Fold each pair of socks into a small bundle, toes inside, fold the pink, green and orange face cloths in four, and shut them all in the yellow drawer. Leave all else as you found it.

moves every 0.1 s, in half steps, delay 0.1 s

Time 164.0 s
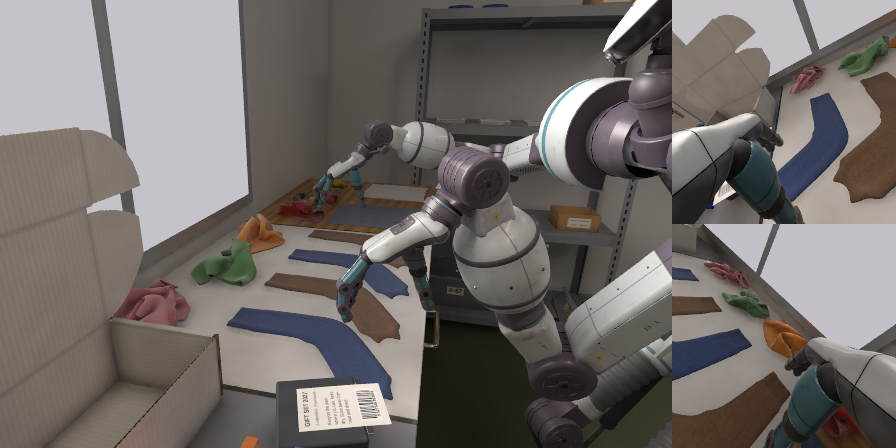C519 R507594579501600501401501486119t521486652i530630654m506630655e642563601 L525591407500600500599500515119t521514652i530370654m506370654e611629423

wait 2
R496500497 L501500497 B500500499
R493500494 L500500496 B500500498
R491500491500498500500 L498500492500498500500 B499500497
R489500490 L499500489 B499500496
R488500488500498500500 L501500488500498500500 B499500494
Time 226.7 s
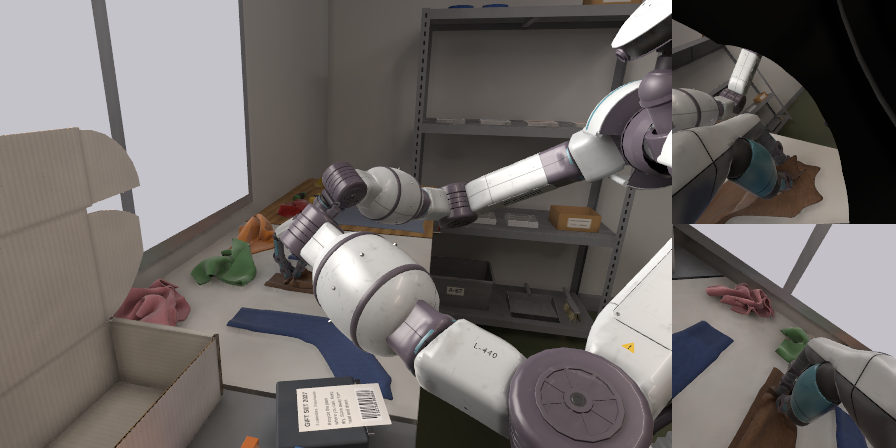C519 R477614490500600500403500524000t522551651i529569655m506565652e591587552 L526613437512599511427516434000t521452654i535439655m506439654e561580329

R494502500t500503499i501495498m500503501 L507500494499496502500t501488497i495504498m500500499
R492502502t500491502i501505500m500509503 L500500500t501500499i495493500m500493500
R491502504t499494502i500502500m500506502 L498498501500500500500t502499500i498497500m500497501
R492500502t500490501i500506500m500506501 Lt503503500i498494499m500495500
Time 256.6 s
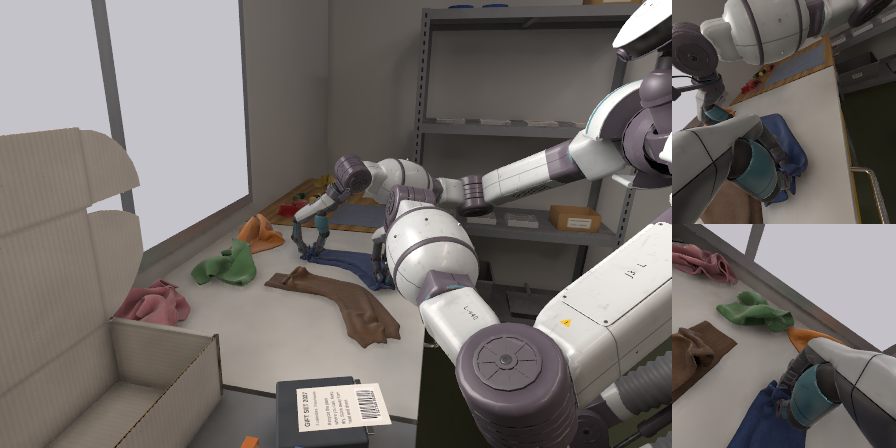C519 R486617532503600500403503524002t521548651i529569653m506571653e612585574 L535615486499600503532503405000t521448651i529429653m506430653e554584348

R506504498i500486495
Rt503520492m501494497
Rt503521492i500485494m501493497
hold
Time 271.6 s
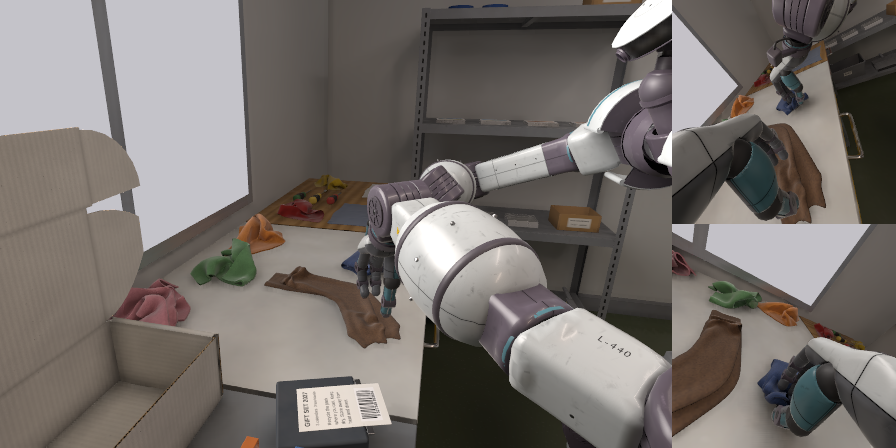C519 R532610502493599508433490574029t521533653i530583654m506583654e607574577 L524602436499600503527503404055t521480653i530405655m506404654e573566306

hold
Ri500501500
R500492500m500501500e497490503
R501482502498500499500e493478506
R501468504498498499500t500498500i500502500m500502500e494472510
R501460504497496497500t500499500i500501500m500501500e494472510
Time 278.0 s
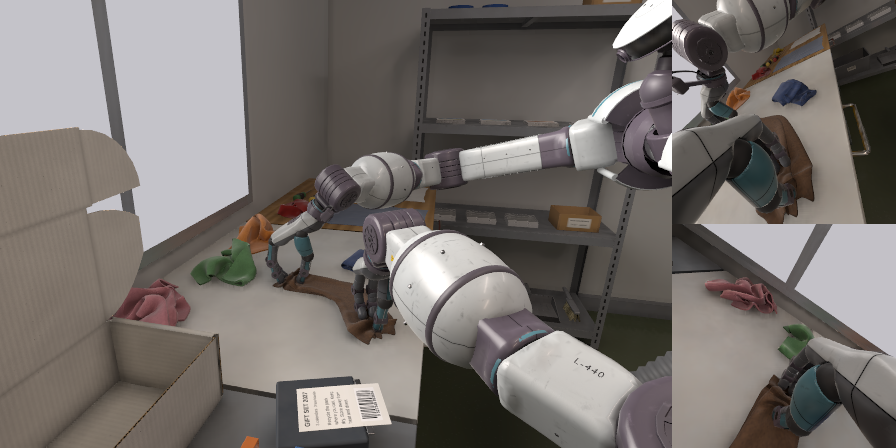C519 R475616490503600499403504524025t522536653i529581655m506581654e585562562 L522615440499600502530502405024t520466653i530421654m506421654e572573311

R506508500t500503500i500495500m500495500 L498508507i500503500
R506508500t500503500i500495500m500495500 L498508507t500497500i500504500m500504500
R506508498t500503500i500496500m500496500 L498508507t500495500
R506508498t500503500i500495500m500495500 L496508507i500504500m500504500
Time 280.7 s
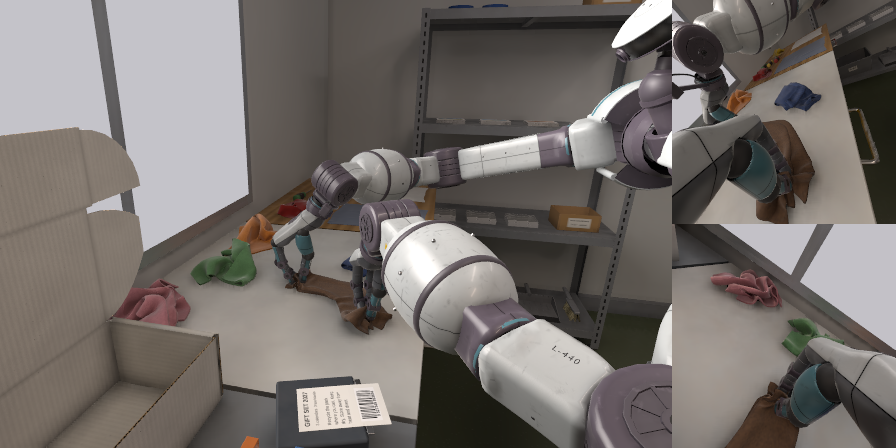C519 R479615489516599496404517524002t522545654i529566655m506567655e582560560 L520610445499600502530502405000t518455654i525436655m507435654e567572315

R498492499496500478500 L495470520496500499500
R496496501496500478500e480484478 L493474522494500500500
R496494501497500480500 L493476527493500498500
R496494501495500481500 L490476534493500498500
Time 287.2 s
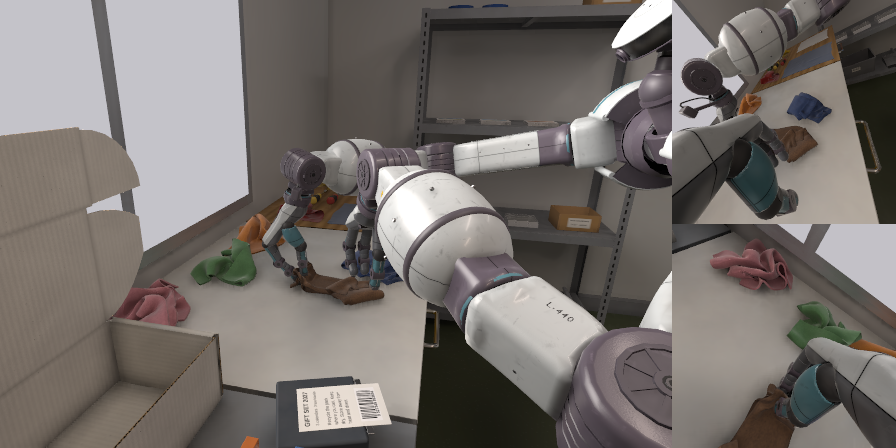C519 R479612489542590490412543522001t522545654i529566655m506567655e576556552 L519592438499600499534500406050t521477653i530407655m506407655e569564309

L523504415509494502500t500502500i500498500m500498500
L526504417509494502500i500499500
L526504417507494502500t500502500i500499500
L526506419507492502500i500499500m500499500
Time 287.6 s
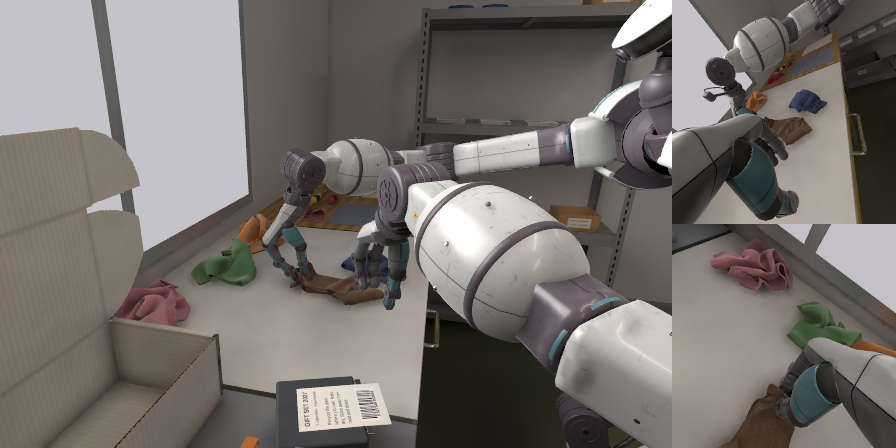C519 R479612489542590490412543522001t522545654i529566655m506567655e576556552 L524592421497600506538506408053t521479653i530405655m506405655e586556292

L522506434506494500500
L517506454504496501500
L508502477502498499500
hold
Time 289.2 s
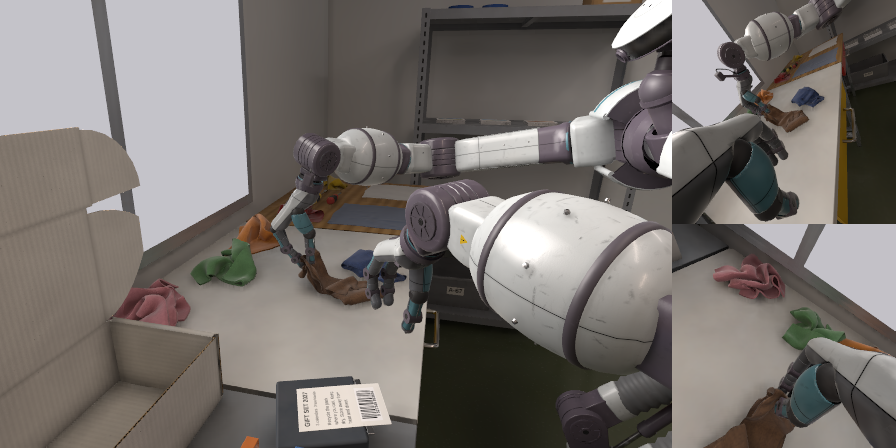C519 R485602487535593490411536527001t521545654i529566655m506567655e579552558 L528593409496600509541510409055t521480653i530404655m505404655e597548283

R530472490503510512500
R534474489503510512500
R536476488505512511500
R536482486505512511500
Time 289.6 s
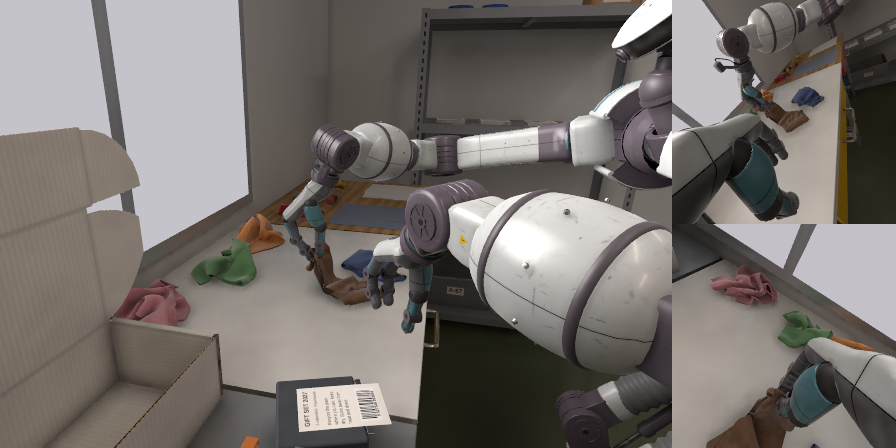C519 R491597485526596490410528534001t521545653i529566655m506567655e582552562 L528593409496600509541510409055t521480653i530404655m505404655e597548283

R536486486505512511500
R536494486505512511500e510496514
R535498485505510511500
R537502482504512509500
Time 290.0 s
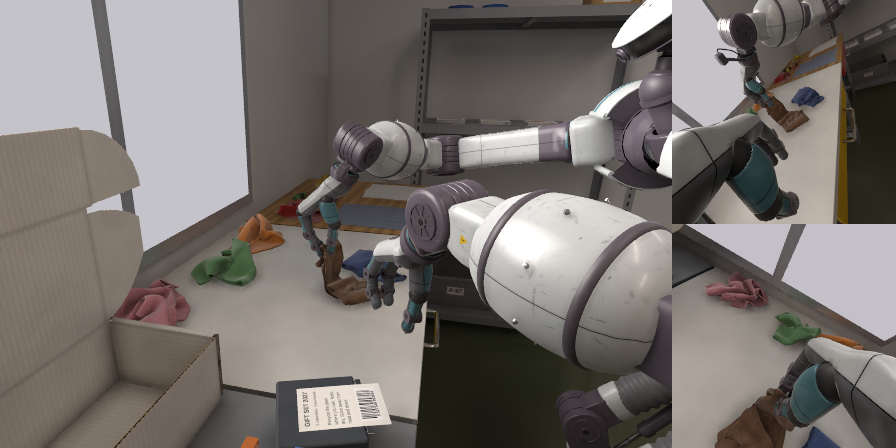C519 R497594482517598491412519543001t521545653i529566655m506567655e584551565 L528593409496600509541510409055t521480653i530404655m505404655e597548283

R536506480506512509500
R536510478506512509500
R533514477506512509500
R533516477506512509500
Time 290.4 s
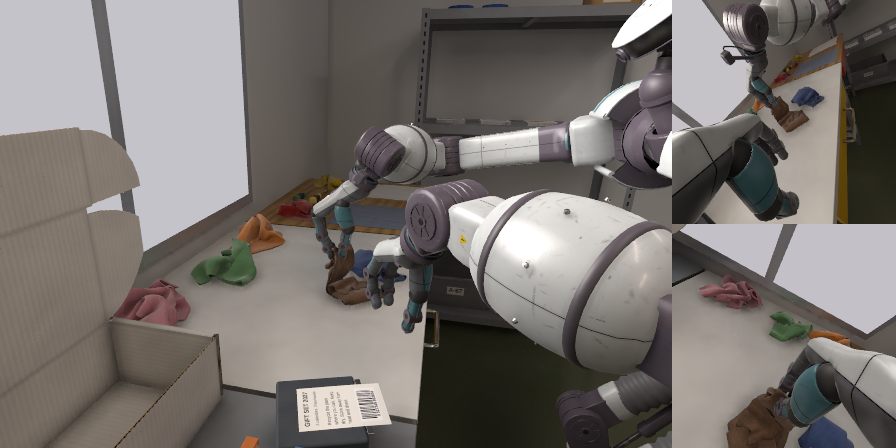C519 R504596479509599494414511550001t521545653i529566655m506567655e584554564 L528593409496600509541510409055t521480653i530404655m505404655e597548283

R531514477506510509500
R527516478506508509500e493508487
R526520481506508507500e493508487
R525524483506508507500e495512487
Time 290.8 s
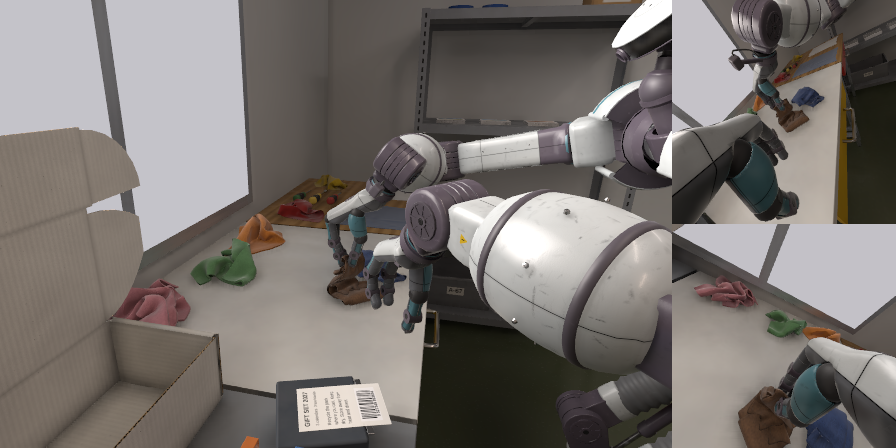C519 R510599474502600498418503556001t521545653i529566655m506567655e582556561 L528593409496600509541510409055t521480653i530404655m505404655e597548283

R525526483503506505500e496516486
R523530484503506505500
R521532484505506505500
R515528488505504505500
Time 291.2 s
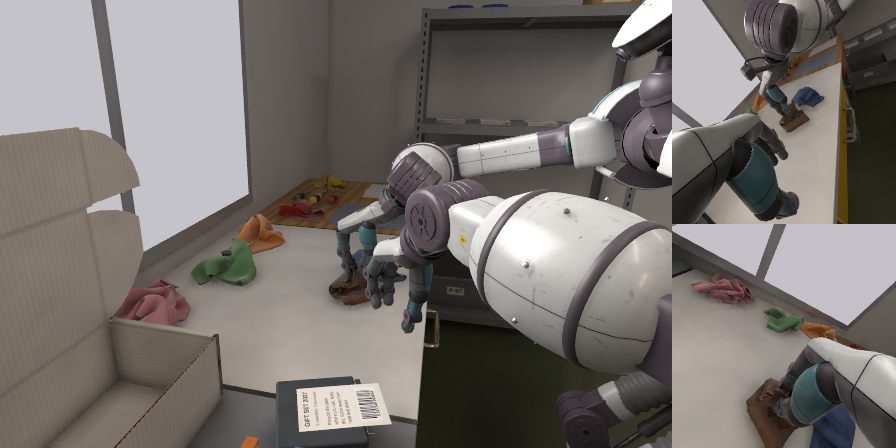C519 R514604471498600501420498560001t521545653i529566655m506567655e582560559 L528593409496600509541510409055t521480653i530404655m505404655e597547283

R510518491t504529489
R505510497
hold
hold
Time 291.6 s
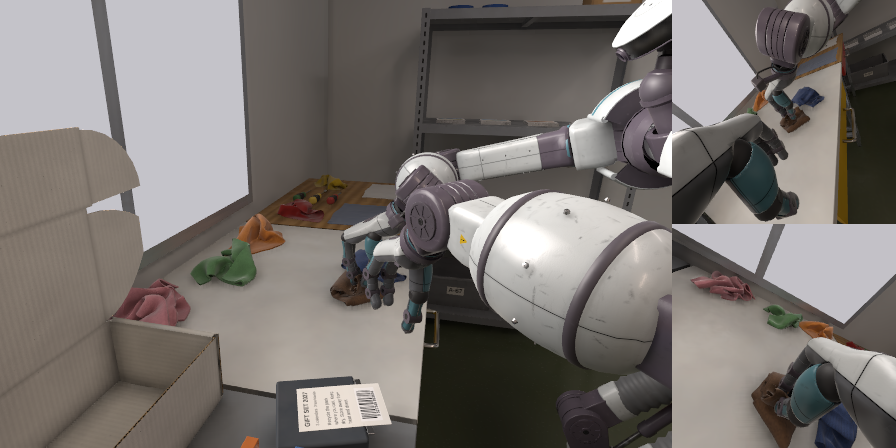C519 R516608470496600503421495561001t521545653i529566655m506567655e582562558 L528593409496600509541510409055t521480653i530404655m505404655e597547283

hold
R503504497
R507508496
R509512496
R507510496
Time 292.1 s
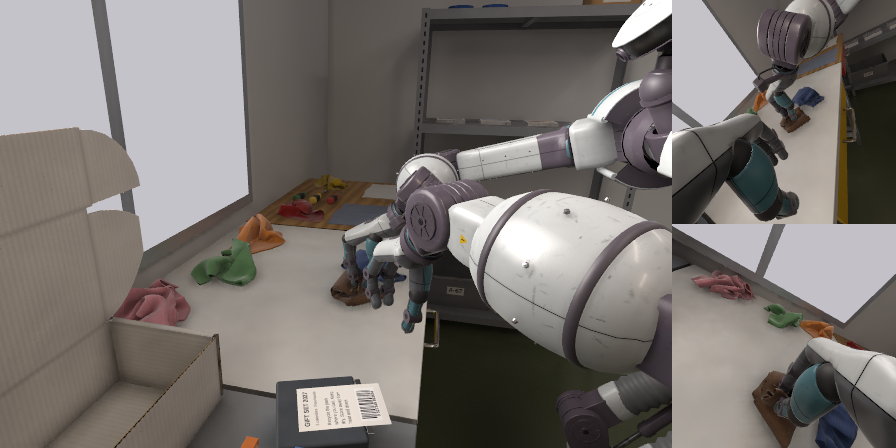C519 R517609469496600503421495561001t521545653i529566655m506567655e582563557 L528593409496600509541510409055t521480653i530404655m505404655e597547283

R507506494t503522492i500486494m501493496
R505502495t501511497i501495498m500498498
R505500497t501499499i501505499m500504499
R505500497t501501500i500502500m500501500
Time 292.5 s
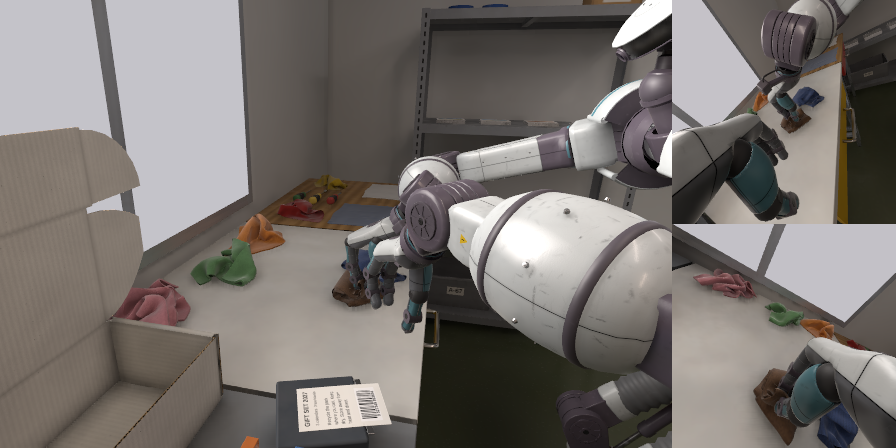C519 R518610468496600503421495561002t521545653i530568655m506569655e582563557 L528593409496600509541510409055t521480653i530404655m505404655e597547283

R505498497t500498500i500505499m500504500
R505498497t500499500
R505498497t500495500i500507499m500506499
R505500497t501498500i500503500m500502500e496494499
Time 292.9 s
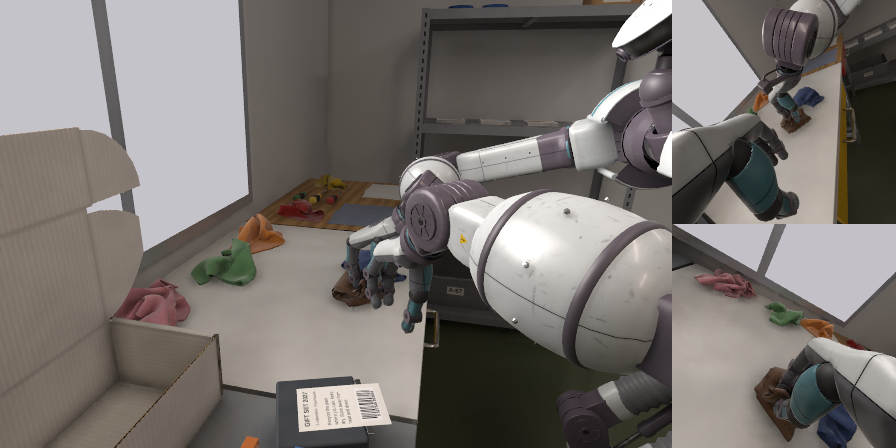C519 R519609468496600503421495561010t521543653i530574654m506574655e582564556 L528593409496600509541510409055t521480653i530404655m505404655e597547283

R505500495t500496500i500503501m500503500e494486500
R505500497t500495500i500504501m500505500e492478502
Rt500492500i500506500m500507500
R502500499t500494500
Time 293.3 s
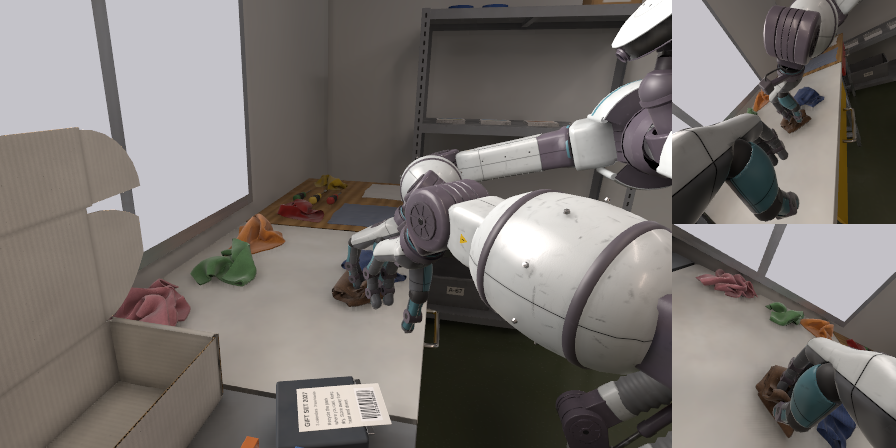C519 R520609467496600503421495561021t521537653i530579655m506579654e580561557 L528593409496600509541510409055t521480653i530404655m505404655e597548283

hold
hold
hold
hold
R500492500t500499500i500501500m500501500e497486503
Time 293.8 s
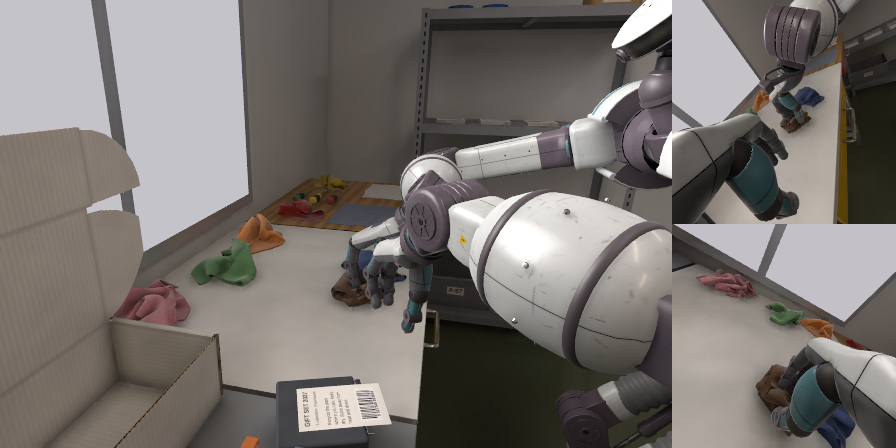C519 R520609467496600503421495561029t521533653i530583654m506583655e580561557 L528593409496600509541510409055t521480653i530404655m505404655e597548283

R501482502e493468504
R499468502501496502500t500498500i500502500m500502500e490446509
R501464502500494500500t500499500e490438511
R499460502500492500500t500497500i500503500m500503500e495446512
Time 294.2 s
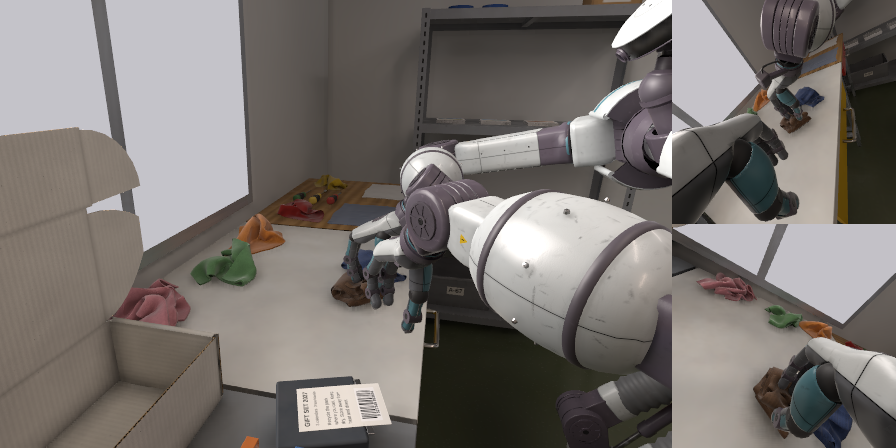C519 R520603467496600503420495559033t521531653i530585654m505585655e579552558 L528593409496600509541510409055t521480653i530404655m505404655e597548283

R499462502500490500500t500499500i500501500m500501500e499460511
R499466502500488500500t500497500i500503500m500503500
R501468504499486498500t500499500i500501500m500501500
R501468510499484498500t500495500i500504500m500504500
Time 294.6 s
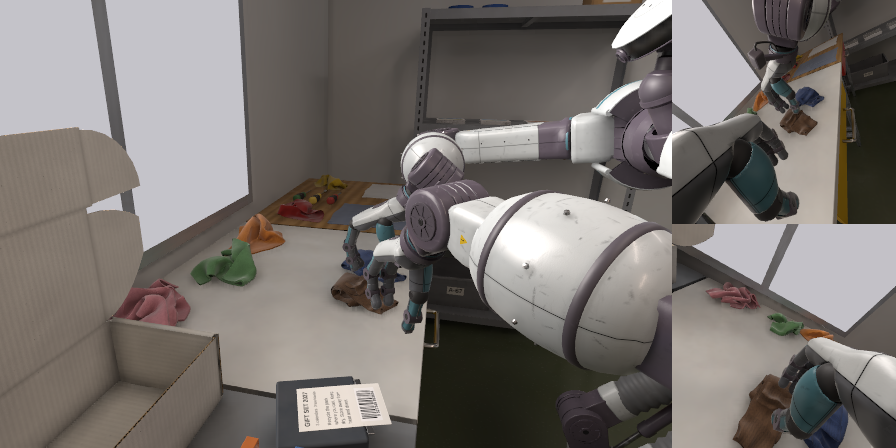C519 R520597467496600503415495553037t521529653i530587654m505587655e579545561 L528593409496600509541510409055t521480653i530404655m505404655e597548283

R501472518500482500500t501498500i500501500m500501500
R504474532499478498500t501496500i500504500m500504500
R507472544499474498500t500499500i500501500m500501500
R508472556499468496500t500496500i500504500m500504500e563472574
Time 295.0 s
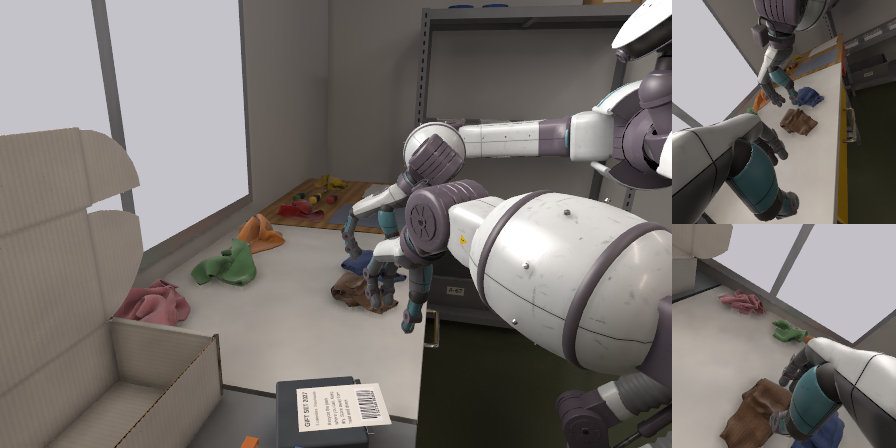C519 R521591473497600502408496540044t521526653i530591655m505591655e585541569 L528593409496599509541510409055t521480653i530404655m505404655e597548283

R510476563497466497500t500499500i500501500m500501500e575472580
R512478569497464495500t500496500i500504500m500504500
R512482571499462496500t500499500i500501500m500501500
R510486570499464496500t500496500i500504500m500504500
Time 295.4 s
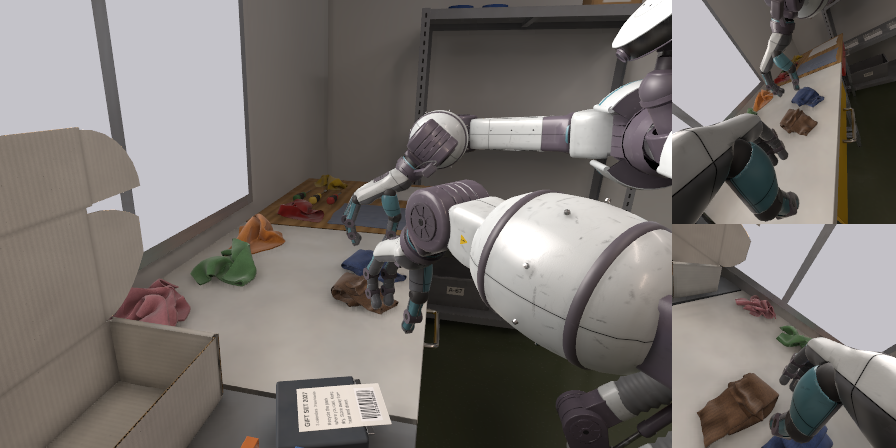C519 R523586488499600501401499513050t521523653i530594655m505594655e601537585 L528593409496599509541510409055t521480653i530404655m505404655e597548283

R511492565498464499500t500499500i500501500m500501500
R509496560498466499500t500496500i500504500m500504500e583486557
R508496556498468499500t500499500i500501500m500501500
R508498554498468499500t500495500i500504500m500504500
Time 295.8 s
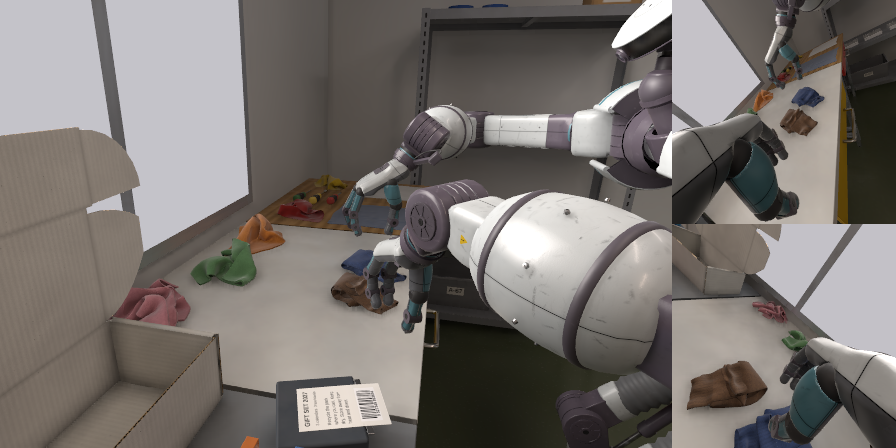C519 R525585498500600500400500492056t521520653i530597655m505597655e616534596 L528593409496599509541510409055t521480653i530404655m505404655e597548283

R507502552498468501500t500499500i500501500m500501500
R506502554498468501500t500496500i500504500m500504500
R505500552500470500500t500499500i500501500m500501500
R507500552499470498500t500495500i500504500m500504500
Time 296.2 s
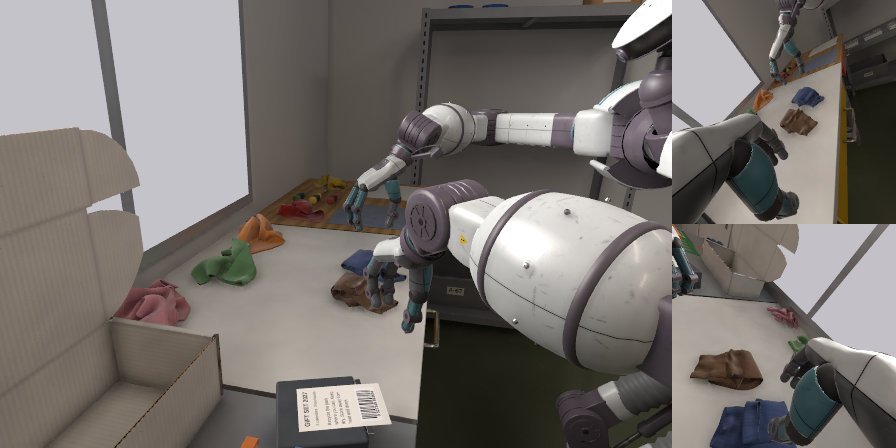C519 R527585510500600500405500468063t521517653i530600655m505600655e629534602 L528593409496600509541510409055t521480653i530404655m505404655e597548283

R507500550500468500500t500499500i500501500m500501500
R505500550500468500500t500496500i500504500m500504500
R504500548500470500500t501499500i500501500m500501500e537492513
R504502538499476498500t501496500i500504500m500504500e528490511
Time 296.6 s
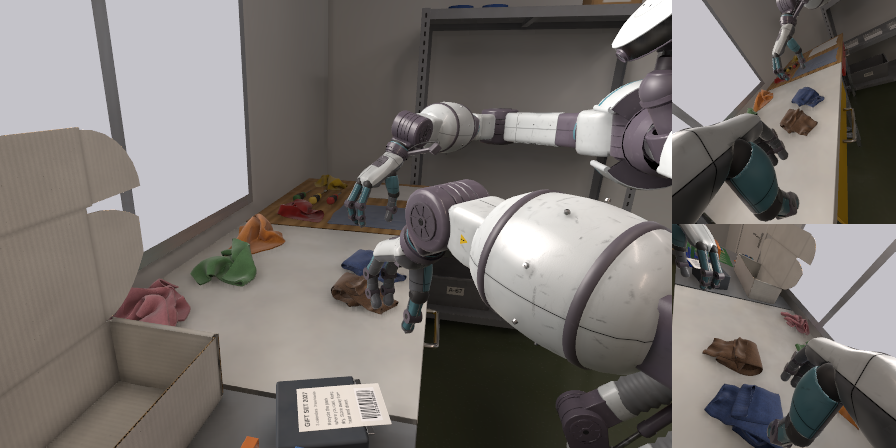C519 R528585518499600500413500450069t521514653i530603655m505603655e638533605 L528593409496600509541510409055t521480653i530404655m505404655e597548283

R503500528499482498500t500493500i500506500m500506500 Le499494498
R502500514500490500500t500490500i500509500m500509500
Rt500489500i500511500m501510500
Rt500489500i500511500m501511500
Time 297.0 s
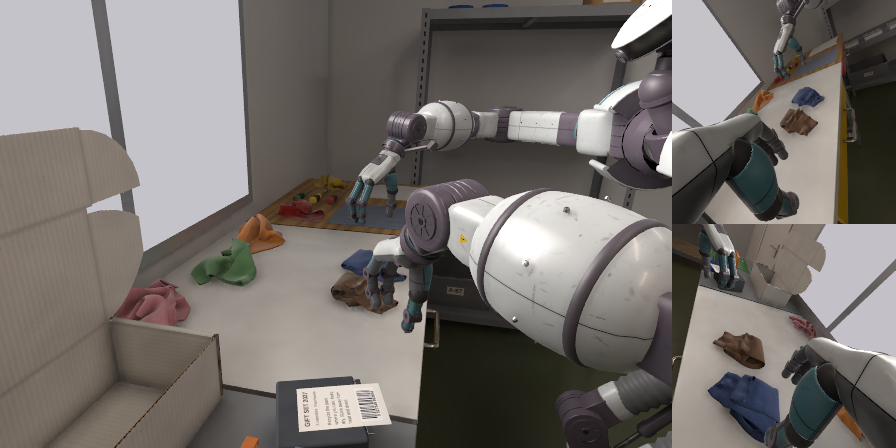C519 R529585522499600500418499443091t521502653i530615655m506614655e640532606 L528593409496600509541510409055t521480653i530404655m505404655e597547283

Rt500489500i500510500m500511500
Ri500507500
hold
Ri499500500
